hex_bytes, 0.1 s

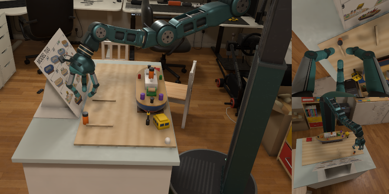R -209 557 962, 0 100 0, 79 0 62, 36, tips 0 -26 152, 23 13 152, -23 13 152. Base. Camera 716, 3 51 86, 100 -6 0

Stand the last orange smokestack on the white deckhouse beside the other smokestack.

7FF80186E800800800C1C800800800800800800800800800800800800
